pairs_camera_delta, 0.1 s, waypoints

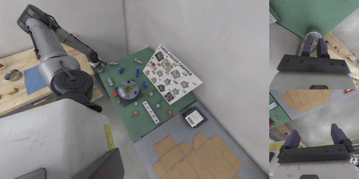R 289 445 44, 0 41 91, 34 86 -38, 94. L -343 -212 869, 0 41 91, -49 80 -35, 21. Base. Head 70 66. Camera 767, 0 -41 -91

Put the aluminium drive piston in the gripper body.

R: position x=+0 y=+0 z=+0 | L: position x=-1 y=+0 z=-1 rotation rx=-0.3 ry=+0.0 rz=-0.4 grip=-21 | base forward=+0 left=+0 turn_left=-0.1
